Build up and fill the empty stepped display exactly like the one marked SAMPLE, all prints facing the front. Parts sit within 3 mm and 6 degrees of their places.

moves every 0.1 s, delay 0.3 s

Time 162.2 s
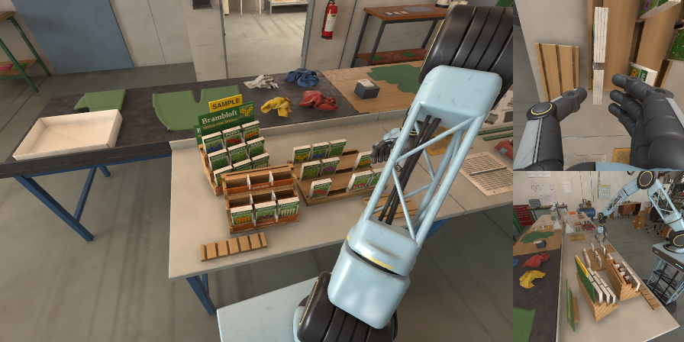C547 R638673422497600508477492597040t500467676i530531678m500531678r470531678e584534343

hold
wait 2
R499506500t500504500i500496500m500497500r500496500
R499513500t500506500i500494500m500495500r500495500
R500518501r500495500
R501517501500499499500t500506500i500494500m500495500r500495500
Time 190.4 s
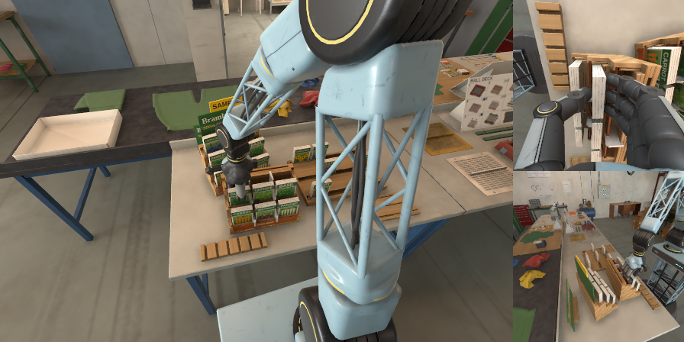C547 R485667383498600507480493598024t500474676i530521678m500521679r470522678e530510316

hold
R500492500
R501479500
R506466502
R515458506
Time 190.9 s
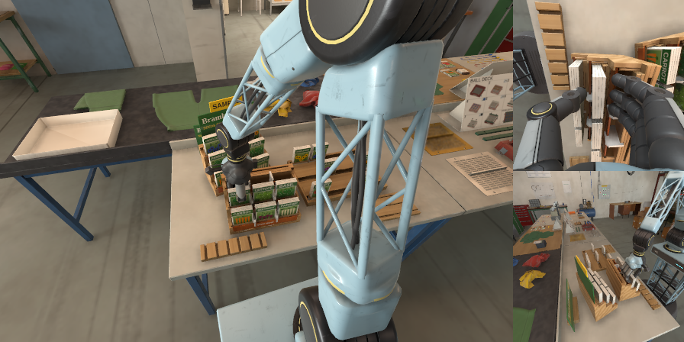C547 R485667383498600507480493598040t500467676i530531678m500531679r470531678e530510315

R527463513
R540477519
R549492523
R553502525
R553506524500499499500
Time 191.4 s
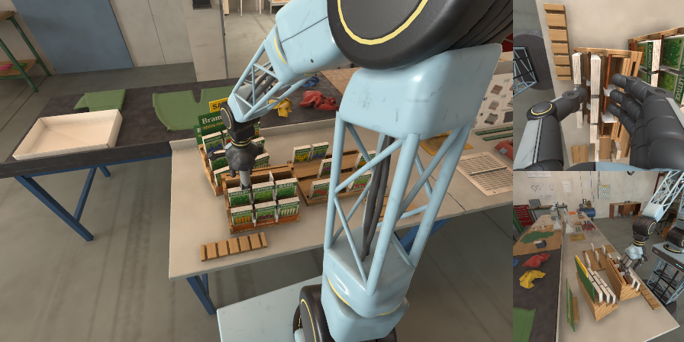C547 R493650386498600507480492598041t500467676i530531678m500531679r470531678e535506303

R553507524
R552507524
R552507524501500500500
R552508523
R553507524
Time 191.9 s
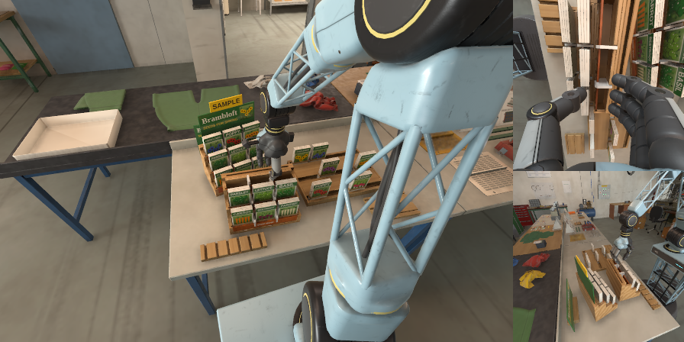C547 R520651399498600507479493598041t500467676i530531678m500531679r470531678e542507309

R553507523
R552507524
R552507524
R552507524501499499500e524511520
R552507524
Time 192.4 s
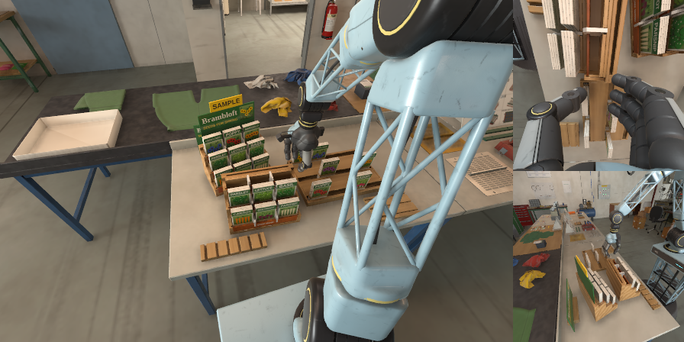C547 R547655411498600507479493598041t500467676i530531678m500531679r470531678e550511319

R552507523
R552507524
R552507524
R553507524
R552507524501499500500
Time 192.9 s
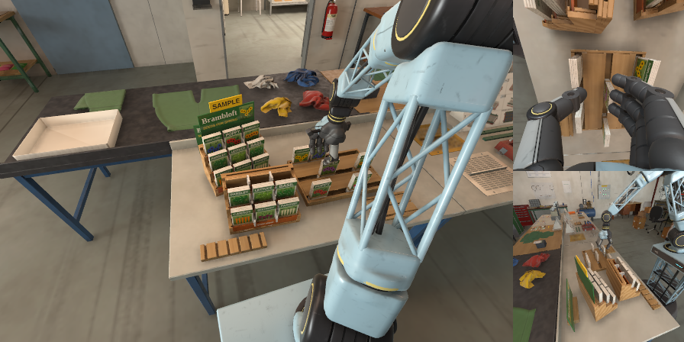C547 R573658423498600507478492597041t500467676i530531678m500531679r470531678e563518329

R552507524
R552507524
R552507524
R552507524
R551510523
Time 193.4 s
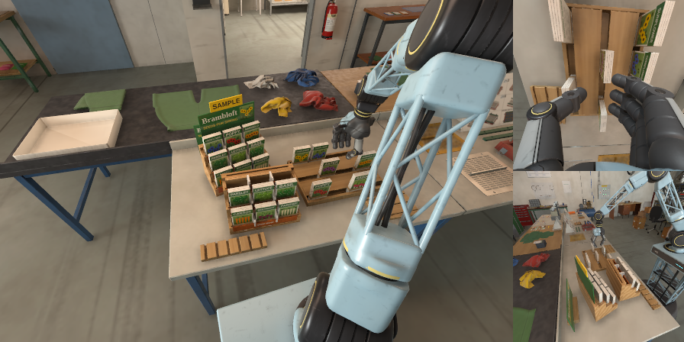C547 R601662435498600508477492597041t500467676i530531678m500531679r470531678e576528340

R549514522
R539518518
R525521511
R511518505
hold
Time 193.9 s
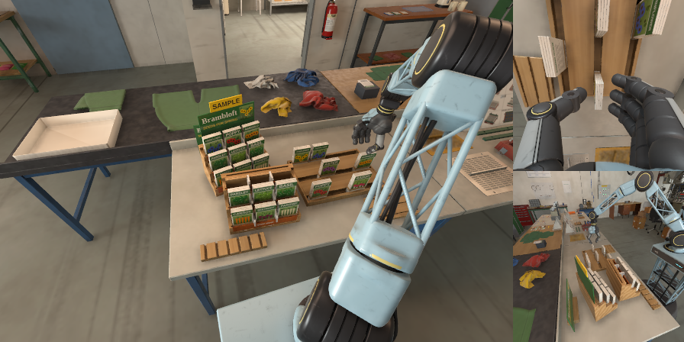C547 R627667447498600507477492597041t500467676i530531678m500531679r470531678e590542350

R500502500
hold
hold
R500506501t500505500i500496500m500495500r500496500
R500512501500499500500t500506500i500495500m500494500r500495500
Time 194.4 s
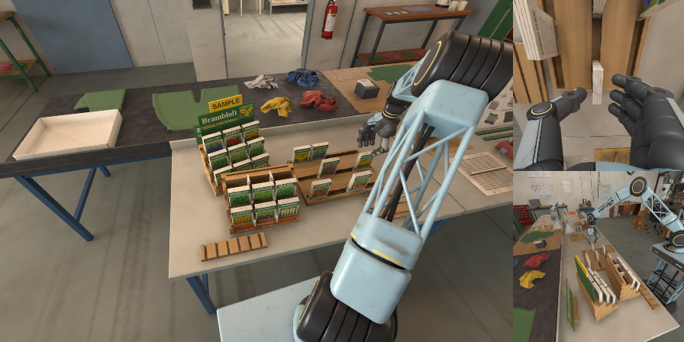C547 R631673449498600508477492597041t500467676i530531678m500531679r470531678e592545352

R500517500t500506500i500495500m500494500r500495500
R500516500t500506500i500495500m500494500r500495500
R500515500t500506500i500495500m500494500r500495500
R500514500t500506500i500495500m500494500r500495500
R500509500t500506500i500495500m500494500r500495500
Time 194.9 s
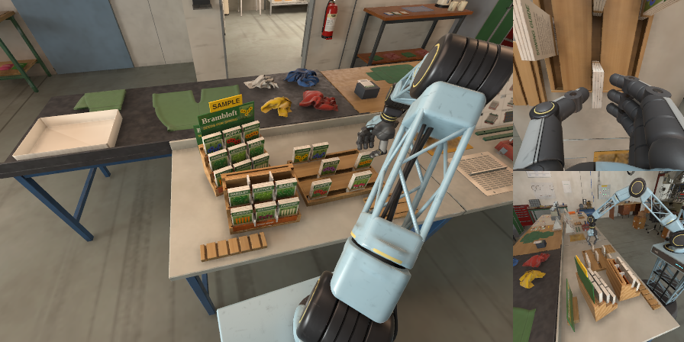C547 R631678449498600508477492597029t500473676i530526678m500525679r470526678e593548354

R500503500t500506500i500495500m500494500r500495500
Rt500501499i500495500m500499499r500495500
Rt500500499i500498500r500499500
Rt500506498i500499499m500495498r500499499
Rt500511497i500498499m500494499r500498499
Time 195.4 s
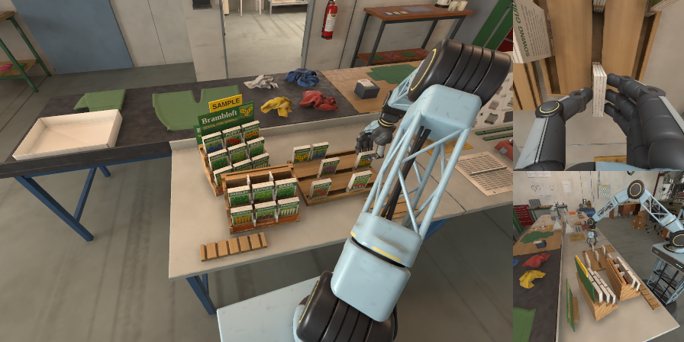C547 R632683449498600508477492597017t500479677i530519679m500519679r470519678e594550356

R499499500t500513496i500496498m500493498r500496498
R500496500i500495498m500492498r500495498
R500485500
R500472499
R498456499
R496448498
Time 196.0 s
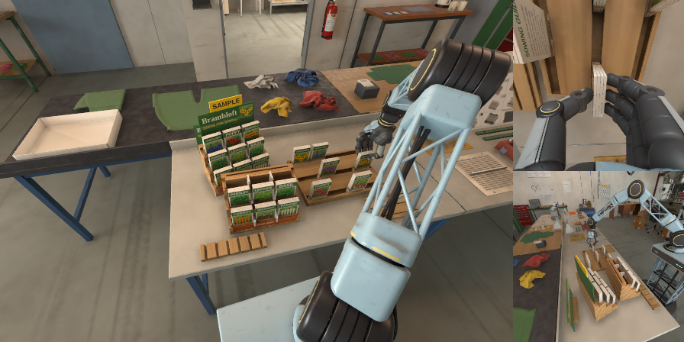C547 R631682449498600508477492597015t500480676i530519678m500518679r470519678e593549355

R488446495
R477450490
R464460484499501500500
R455471480
R450480478
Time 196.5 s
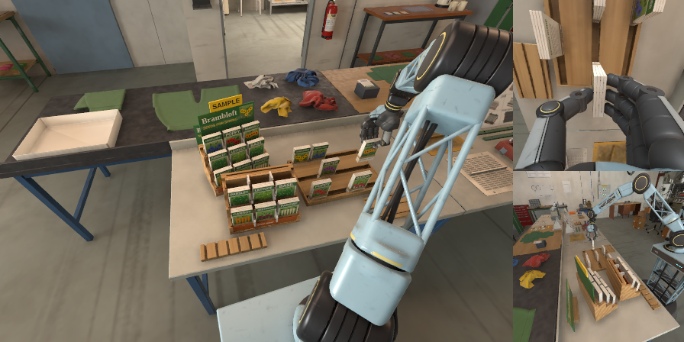C547 R628659448498600509477491597015t500480676i530519678m500518679r470519678e586537346

R449485477
R448487476e476477474
R448487477
R448487477
R447487477499501501500
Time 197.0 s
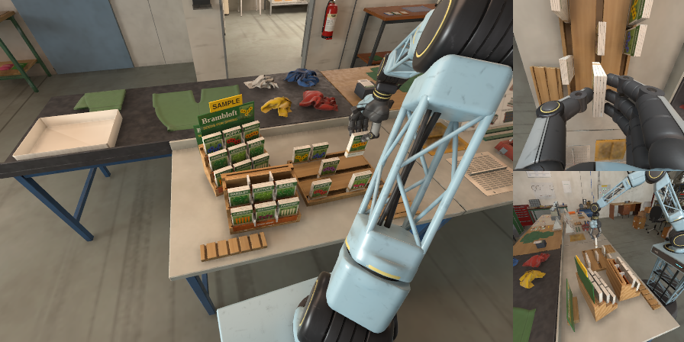C547 R605646437499600508477492597015t500480676i530519678m500518679r470519678e572522333

R447487477
R448486477
R448486477500500500500
R448487477
R448487476
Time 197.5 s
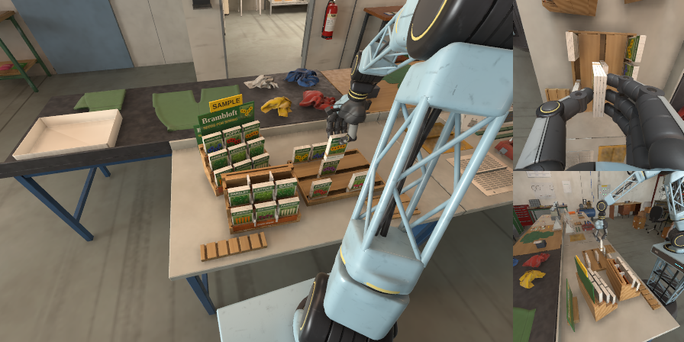C547 R578639425498600508479492597015t500480676i530519678m500518679r470519678e559513320

R448487477499501501500
R448487477
R448488477
R449492477
R453498479
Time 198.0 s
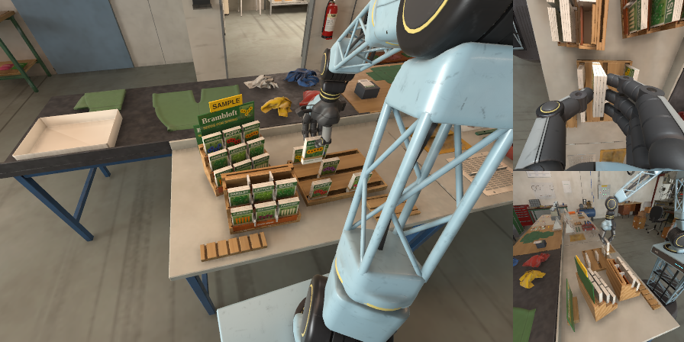C547 R551633414499600509479491597015t500480676i530519678m500518679r470519678e548507306

R466508485
R482516492
R494513498
hold
R500500499500501500500
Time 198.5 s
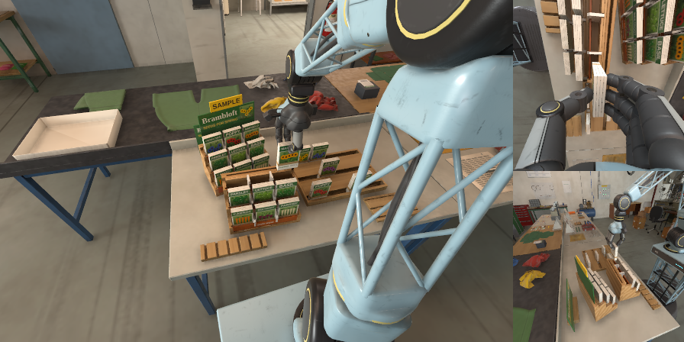C547 R529631404499600509479491597015t500480676i530519678m500518679r470519678e543505299

hold
hold
R500503499500500501500
R500506499501500501500
R501509499501501501500
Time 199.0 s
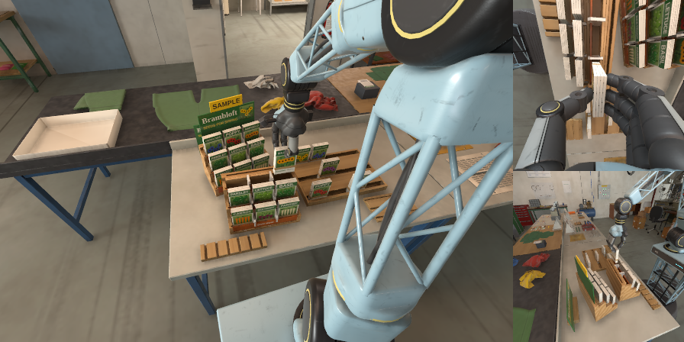C547 R528635403498600508480492598015t500480676i530519678m500518679r470519678e543505300

R500510500
R499513500
R498516500
R498520500
R499522500
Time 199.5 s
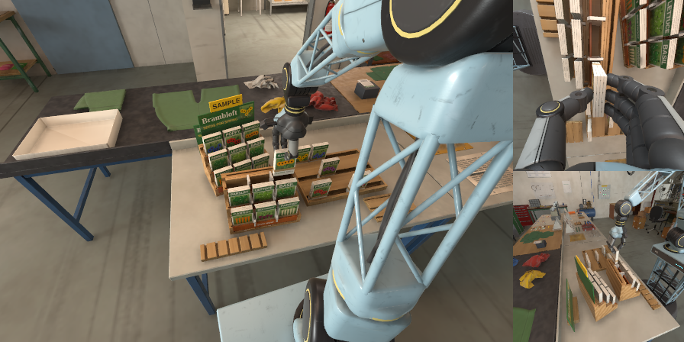C547 R528639403497600509481491598015t500480676i530519678m500518679r470519678e543506302

R500522500
R501519500
R501514499
R500508500
hold
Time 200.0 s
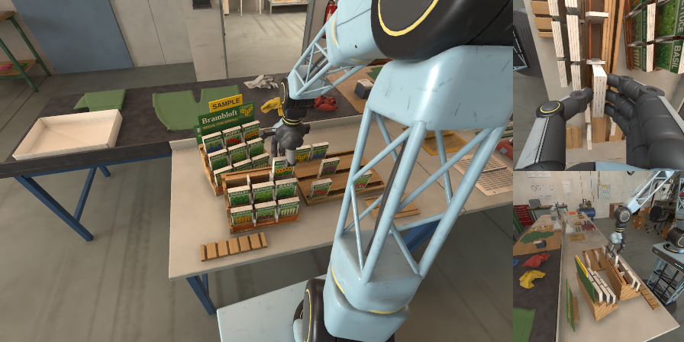C547 R527649403497600509481491598015t500480676i530519678m500518679r470519678e544508309

R500503500
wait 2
Rt500505498i500497499m500496499r500497499
Rt500499500i500499500m500499500r500499500
Ri500501500m500501500r500501500
hold
Rt500500499i500502500m500501500r500502500
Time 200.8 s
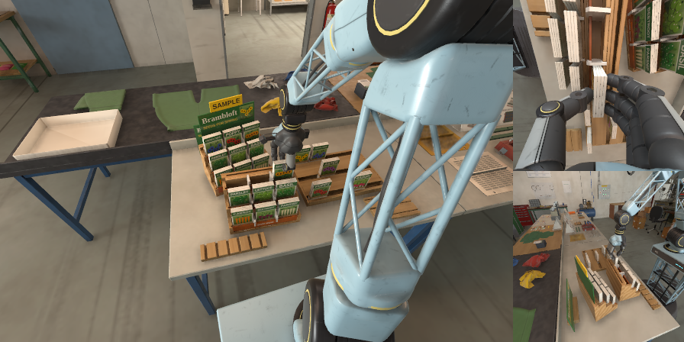C547 R527652403497600509481490598015t500480676i530519678m500518679r470519678e544508310

Rt500499500m500501500
Rt500495500i500505500m500505500r500505500
Rt500490500i500508500m500509499r500508500
Rt500489500i500510500m500511499r500511500
Ri500507500m500507499r500507500
Rt500496500r500503500
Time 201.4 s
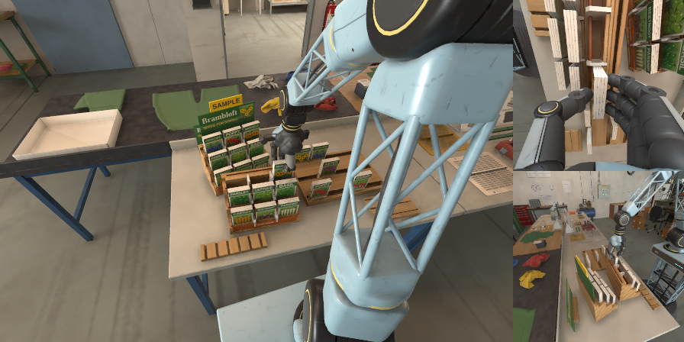C547 R527652403497600509481491598023t500476676i530523678m500523679r470523678e544508310

Ri500501500
R500492500
R500479500
R511470500500499500500
R528470501
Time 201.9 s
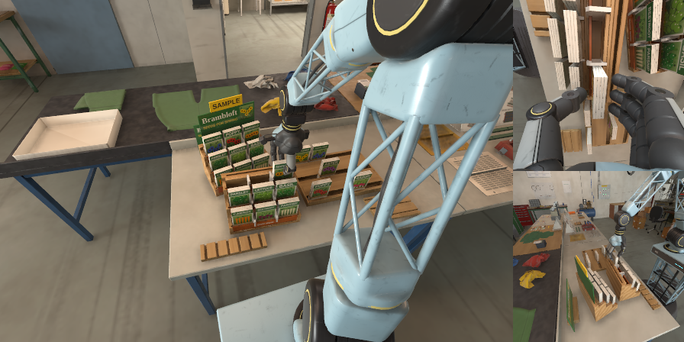C547 R527652403497600509481491598041t500467676i530531678m500531678r470531678e544508310

R545482503499499500500
R554497505499499500500
R557510505499498499500
R556517504499498499500e520505515
R551525503
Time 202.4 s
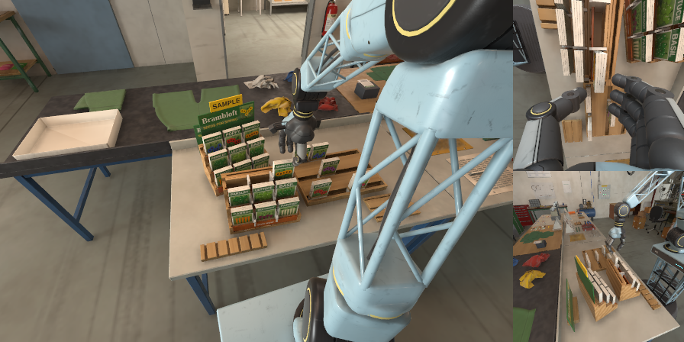C547 R540640404497600509480491598041t500467676i530531678m500531678r470531678e546506303

R545535503500499499500
R532545502
R518551501
R508549500
R502540500
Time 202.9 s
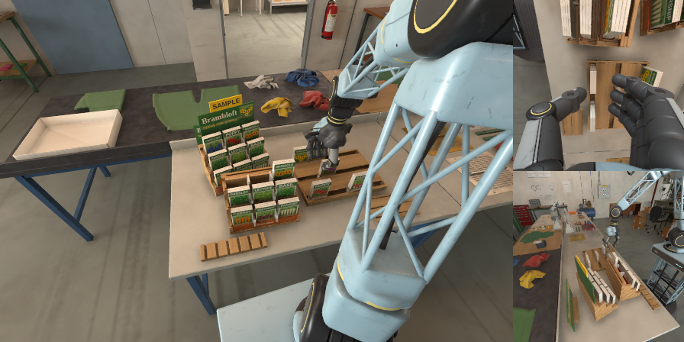C547 R566653406497600508477492597041t500467676i530531678m500531678r470531678e556510315

R499525500
R499511499
hold
hold
hold
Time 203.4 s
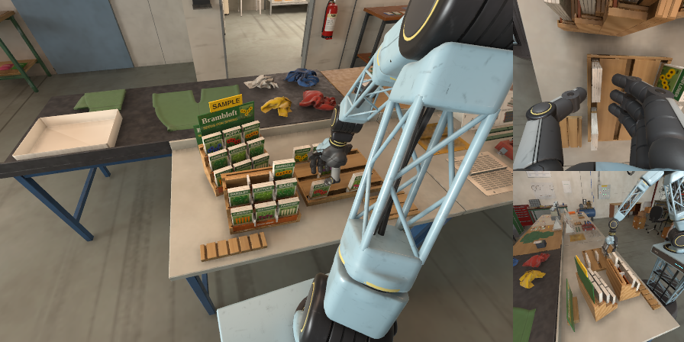C547 R569673406498600508477492597041t500467676i530531678m500531678r470531678e561516326

R500507500t500504500i500496500m500497500r500497500
R500513500t500505500i500495500m500495500r500495500
R500517499t500505500i500495500r500495500
R500516500t500505500i500495500m500495500r500495500
R500515499t500505500i500495500m500495500r500495500
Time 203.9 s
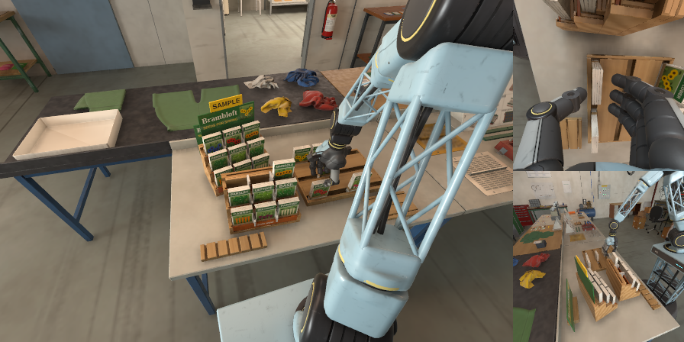C547 R569675406498600508477492597036t500469676i530528678m500529678r470529678e561517328

R500514500t500505500i500495500m500495500r500495500
R500509500t500505500i500495500m500495500r500495500
Rt500505500i500495500m500495500r500495500
Rt500505500i500495500m500495500r500495500
Rt500502500i500495500m500495500r500495500
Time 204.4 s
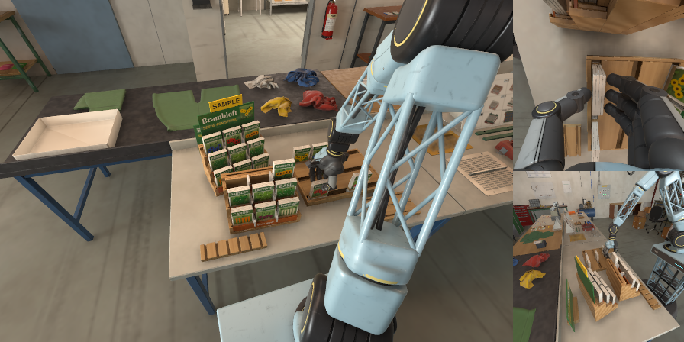C547 R569683406498600508477492597022t500476676i530521678m500521678r470521678e563520333

Ri500499500m500499500r500499500
Rt500506498i500498499m500499499r500499499
R500499500t500510496i500497498m500498498r500497498
R500496500t500511496i500495498m500496498r500495498
R500485500
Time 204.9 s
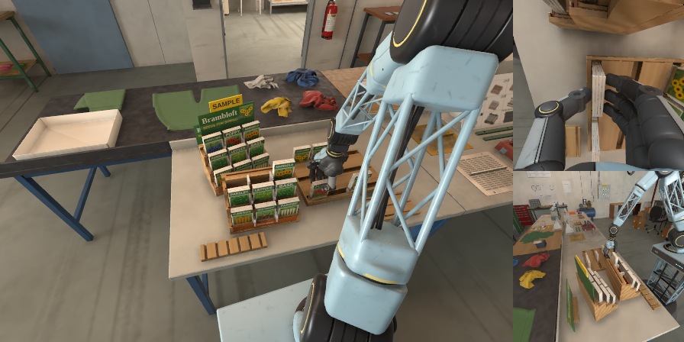C547 R569683406498600508477492597017t500478676i530518679m500518678r470518678e563520333

R500473500m500495498
R500458500
R500448500
R500442500
R498442499
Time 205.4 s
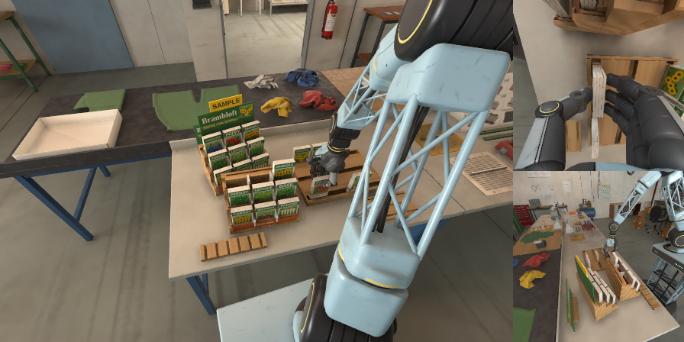C547 R569673406498600508477492597016t500480676i530518678m500518677r470518678e561516325

R493444496
R487446492
R477452484
R469458479
R461467475499501500500
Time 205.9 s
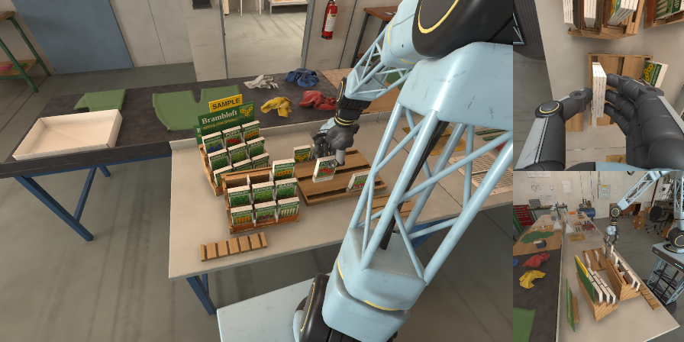C547 R567644404498600508477491597016t500480676i530518678m500518677r470518678e552507305

R457474473
R453477476
R450477482499501501500
R448477492
R448477501499501501500
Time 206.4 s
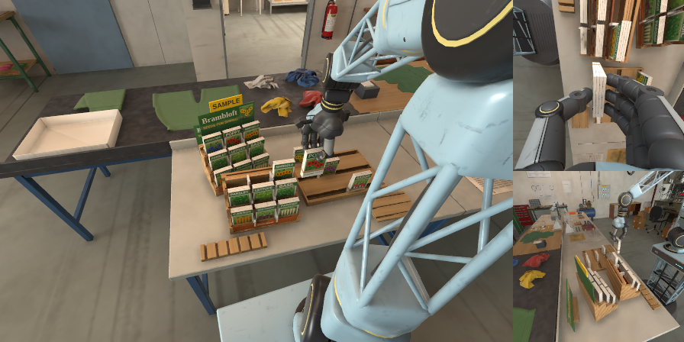C547 R547627392499600508478491597016t500480676i530518678m500518677r470518678e542503285

R448478510499501500500
R449480516
R451489519500501501500
R456501518
R468516514500501501500
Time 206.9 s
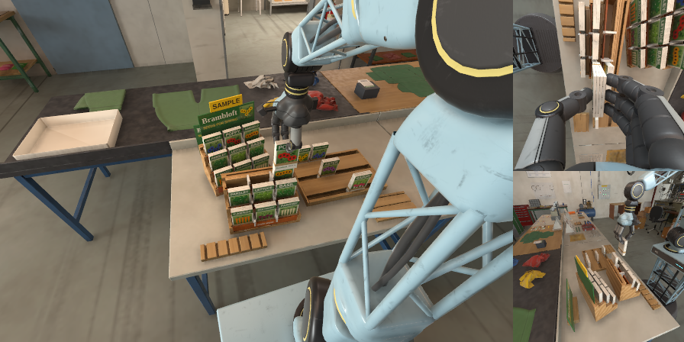C547 R521615393499600508480492598016t500480676i530518678m500518677r470518678e539502282

R479527509
R490534504
R496536501
R500533500
R501528500
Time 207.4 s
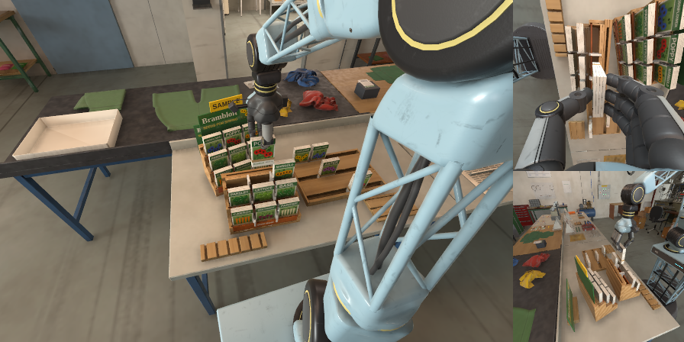C547 R506624399499600507481493598016t500480676i530518678m500518677r470518678e539504295

R501516499e504502508
hold
hold
hold
R498502499
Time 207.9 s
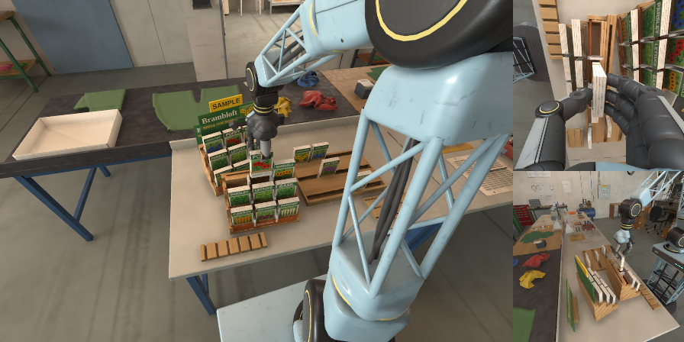C547 R506635399498600508481492598016t500480676i530518678m500518677r470518678e541505301

R498504499500499500500
R498507499
R499510499
R500513500
R500516501i500494498m500496499r500494498
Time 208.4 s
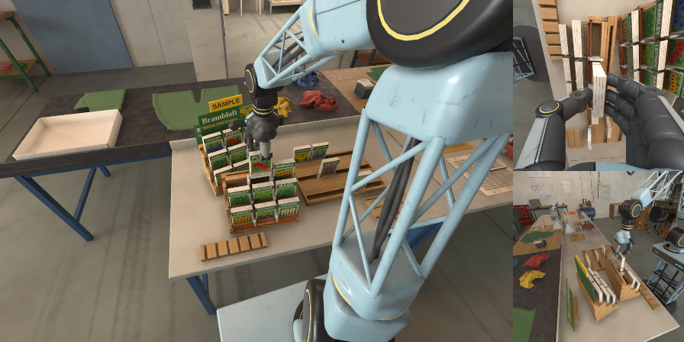C547 R505636399498600508480492598016t500480676i530518678m500518677r470518678e540506302

R500520501
R500523500
R500522499
R500519499
R500513500
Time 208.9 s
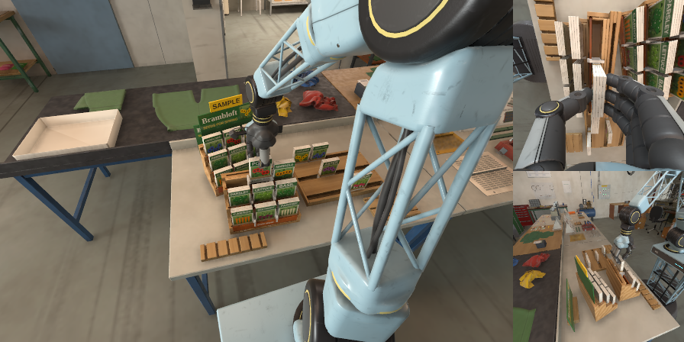C547 R505646399498600508480492598016t500480676i530518678m500518678r470518678e541507308

R500508500
hold
hold
R500502500
hold
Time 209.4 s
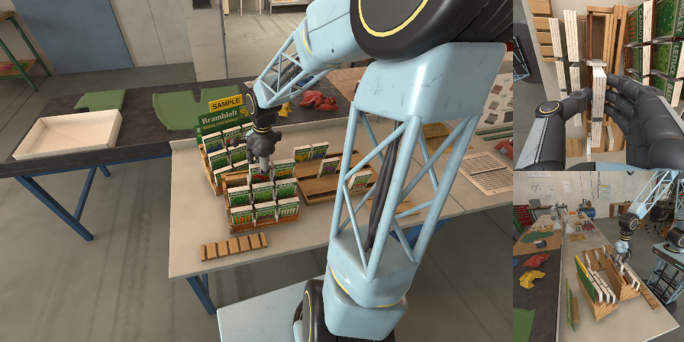C547 R505651399498600508480492598015t500480676i530518678m500518678r470518678e541508312

Rt500507498i500496499m500497500r500496499
Rt500502500i500499500m500499500r500499500
Rt500499500i500501500m500501500r500501500
hold
Rt500499500i500501500m500501500r500501500
Ri500501500m500501500r500501500
Rt500497500i500503500m500503500r500503500
Rt500493500i500507500m500507500r500506500
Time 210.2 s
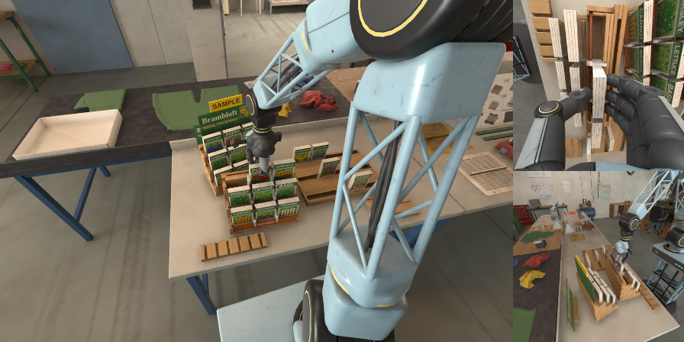C547 R505652399498600508480492598019t500478676i530519678m500520678r470520678e541509312

Rt500490500i500510500m500510500r500509500
Ri500509500r500508500
Rm500505500
Rr500503500
hold
hold
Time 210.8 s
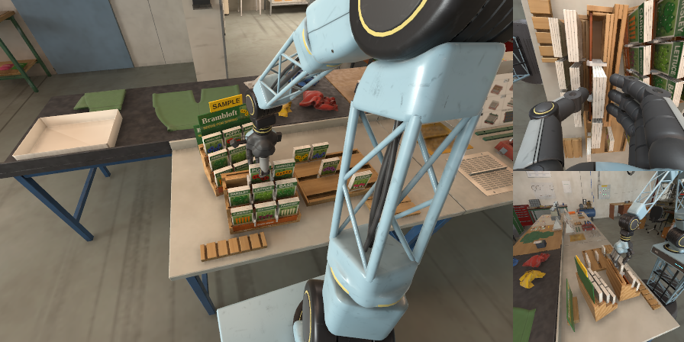C547 R505652399498600508480492598038t500469676i530530678m500529678r470529678e541509312

R500498500
R501487500
R502474501
R507463506
R515461513
R526474524
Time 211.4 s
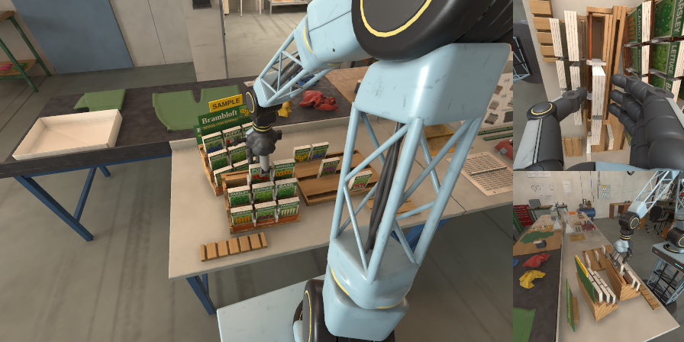C547 R505647399498600508480492598040t500467676i530531678m500531678r470531678e541507308

R536491532
R540507537500499500500
R541513537
R540515535
R540516535e519513532
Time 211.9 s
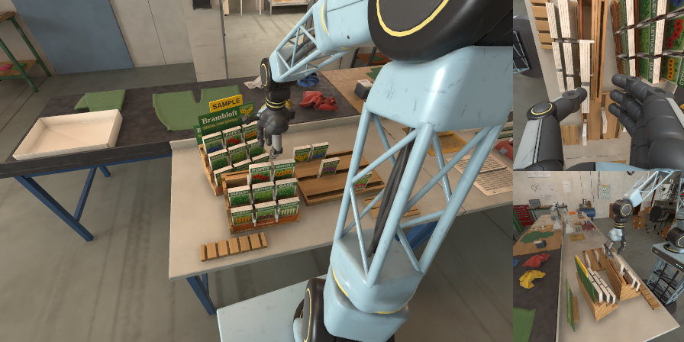C547 R519637411498600508480492598040t500467676i530531678m500531678r470531678e544508310

R539517535
R540516535500499500500
R539515535
R540515535501499499500
R540516535
